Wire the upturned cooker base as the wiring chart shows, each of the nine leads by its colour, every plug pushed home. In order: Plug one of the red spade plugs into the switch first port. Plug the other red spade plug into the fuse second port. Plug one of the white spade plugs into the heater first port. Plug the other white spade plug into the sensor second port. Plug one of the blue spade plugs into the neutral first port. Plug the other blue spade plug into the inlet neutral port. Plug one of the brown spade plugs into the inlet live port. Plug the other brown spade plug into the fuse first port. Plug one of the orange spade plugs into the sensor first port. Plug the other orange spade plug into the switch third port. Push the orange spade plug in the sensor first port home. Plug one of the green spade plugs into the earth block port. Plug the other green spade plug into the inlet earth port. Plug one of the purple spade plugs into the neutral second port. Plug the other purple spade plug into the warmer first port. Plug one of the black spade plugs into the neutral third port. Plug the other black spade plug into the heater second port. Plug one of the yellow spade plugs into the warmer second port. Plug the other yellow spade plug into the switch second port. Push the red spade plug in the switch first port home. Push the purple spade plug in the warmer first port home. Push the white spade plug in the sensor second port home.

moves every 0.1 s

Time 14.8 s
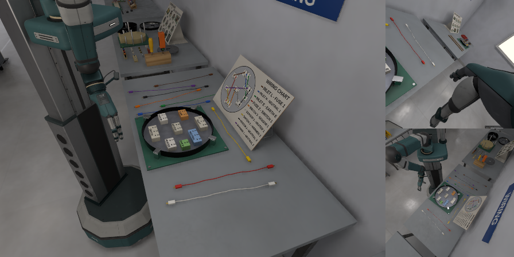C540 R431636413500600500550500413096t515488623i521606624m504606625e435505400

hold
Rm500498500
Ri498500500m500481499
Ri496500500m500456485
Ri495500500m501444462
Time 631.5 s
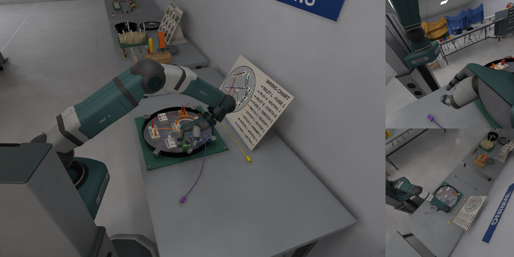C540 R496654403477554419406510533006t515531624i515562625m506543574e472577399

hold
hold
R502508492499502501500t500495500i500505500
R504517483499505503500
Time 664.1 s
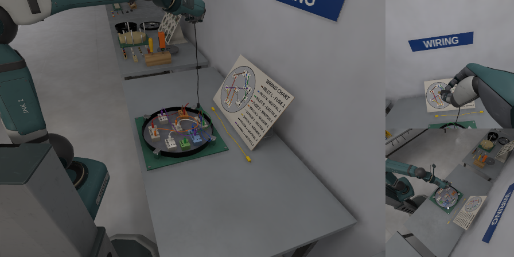C540 R504556463502567574600500497002t515536624i516560625m506545563e409529362

hold
B498500501
B492500504
R500500499 B482500508
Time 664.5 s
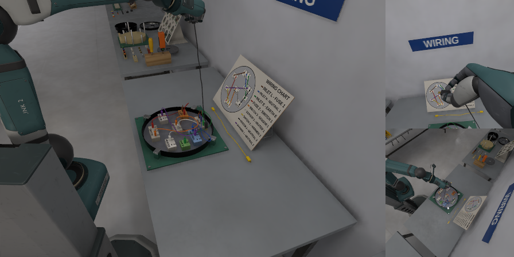C540 R504557462502567574600500497002t515536624i516560625m506545563e409529361

B471500512
B461499515
B453499519
B446499521
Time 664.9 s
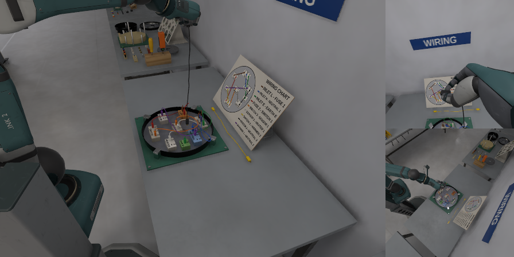C540 R498556451499567574600500501002t515536624i516560625m506545563e408529346

B439499523
R499499499 B434498526
B430498528
B428498527
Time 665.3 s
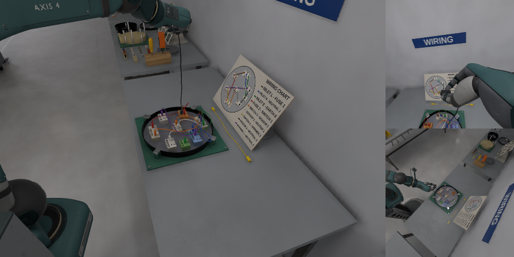C540 R490556431493567574600500509002t515536624i516560625m506545563e408529320

B427498527
B428498528
B430498527
B433499525
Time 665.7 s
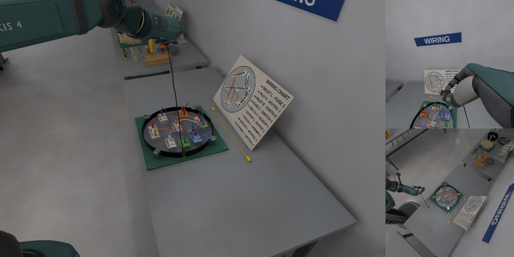C540 R484556408487567573599500517002t515536624i516560625m506545563e411529291

B438499523
B445499522
B453499520
R500501502 B461499515
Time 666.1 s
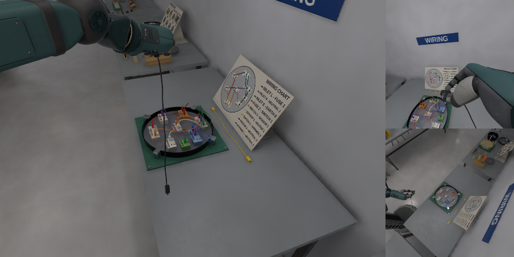C540 R480556389483567572597500523002t515536624i516560625m506545563e414529268

B471499511
B481500507
B491500502
R500501502
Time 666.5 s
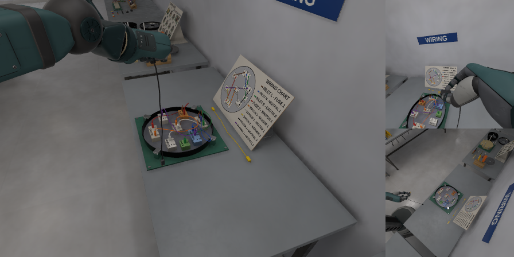C540 R479556382481567572597500525002t515536624i516560625m506545563e416529259

hold
hold
hold
hold
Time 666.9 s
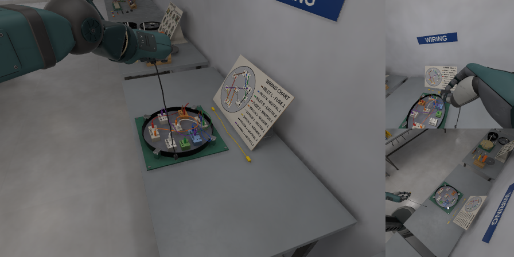C540 R479556382481567572597500525002t515536624i516560625m506545563e416529259

hold
hold
Rt501504499i500494498m500499501
hold
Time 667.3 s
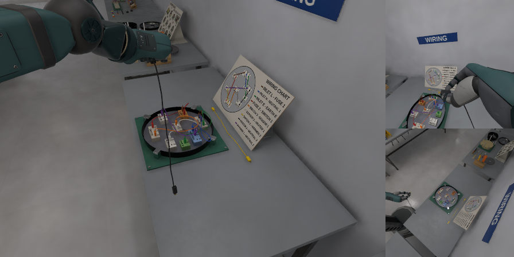C540 R479556382481567572597500525002t515536624i516560625m506545564e416529259

hold
R505500492499502501500
R513501481497504502500
R521501465494508504500
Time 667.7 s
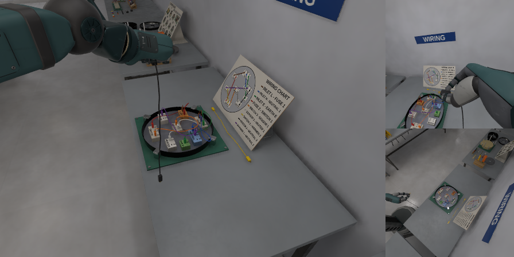C540 R481557379483568571598502522001t516535624i516559625m506544564e416529258

R527502452492510506500t501506498i501494498
R528502443491512507500t501507498i501493498m500501500
R526503440490513507500t501508497i501491497m500501499
R523506440491513508500t501510497i502490497
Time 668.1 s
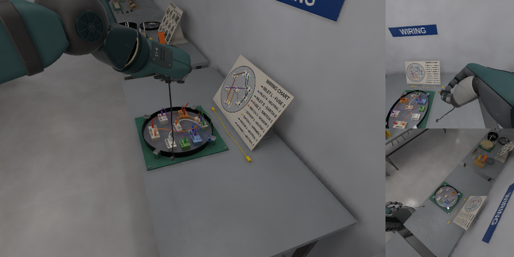C540 R492558358487574566599512506001t516536624i516559625m506545564e412529253

R521511442492512507500t501511497i502488496
R519523447494511505500t501512496i502487495
R517536453496511503500
R514545466498508501500
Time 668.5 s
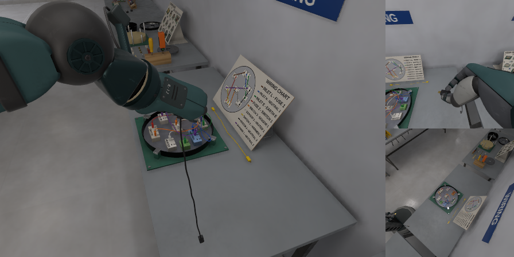C540 R498567337491578562597520488001t516536624i516559625m506545563e406530249

R509548479499505500500t501513496
R505549491
R501549498499500500500
R498546506501498498500t501512496i502488496m500500499
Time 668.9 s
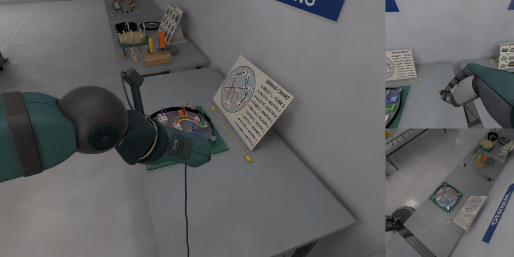C540 R500587332494579562597520485001t516536624i516559625m506545563e405530249

R495542513503496496500t500507498i501493498
R493538521505495494500t500505499i501495499
R490535526506494493500t500506498i501493498
R487532529507493492500t500508497i501491497
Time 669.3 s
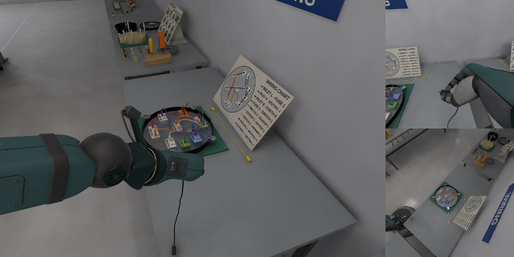C540 R498603340495575566599513492002t515535624i516559625m506545562e409530252

R485532529508492491500t501510497i502490497
R483532530508492492500t501511496i502489496
R483531532508492493500t501513496i502487496
R483528537506492496500i502487495
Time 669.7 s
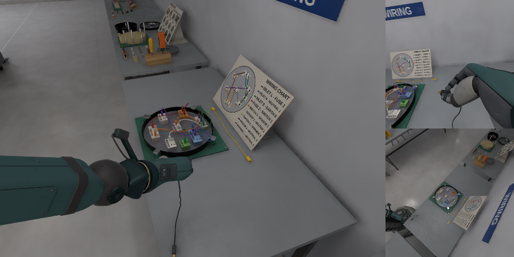C540 R492615352496569573600502504001t515536624i516559625m506545562e417529259

R482526541503491498500
R481524544501491500500
R480524544500491500500
R479524545500491500500
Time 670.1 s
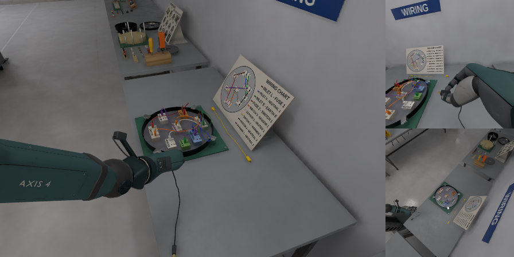C540 R485626369487567573599501516001t515536624i516558625m506545562e426532272

R478524545501491500500
R478525546501491500500
R479527546500492500500
R479528547500492500500
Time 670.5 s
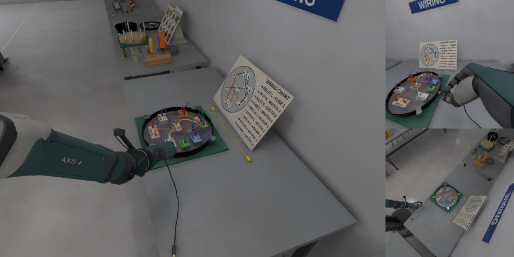C540 R476636387479567571596500528001t515536624i516558625m506545562e432538288

R478528548500492500500
R477527548501492500500
R476527549501493500500
R476526551501493500500
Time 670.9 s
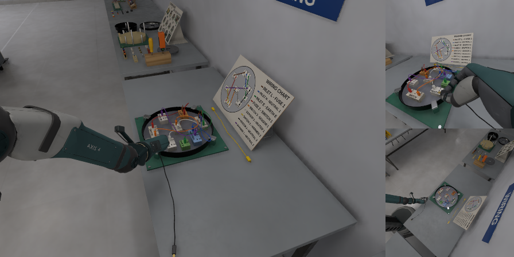C540 R467648406471567568592500539001t515536624i516558625m506545562e435548305

R476525554500493500500
R476523555500493500500
R475523556500493500500
R475525550501494500500
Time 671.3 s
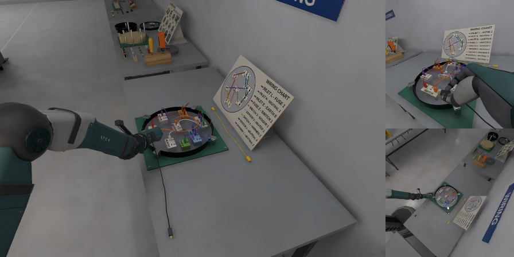C540 R457658428465567565588500548001t515536624i516558625m506545562e434562320

R477527542501495500500
R484531528
R493534514500499500500
R498531504
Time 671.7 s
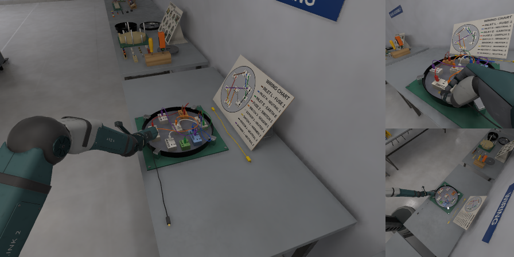C540 R450671441461567563585500552001t515536624i516558625m506545562e432576330

R500522501t502513496i502489496
R500512500t501508498i500493498
Rt501505499i500496499m500500501
hold
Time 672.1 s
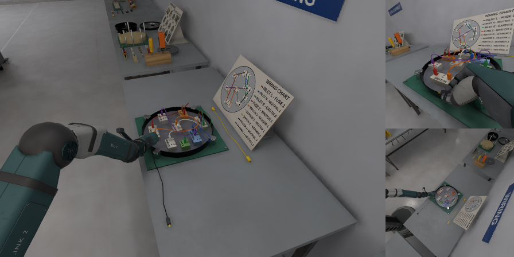C540 R450677441461567563585500552002t515535624i516559625m506545562e433580332

R501500500500500500500
Ri501496499m500500501
Rt500503499i500497499m500499502
R501502501500501501500m500499503
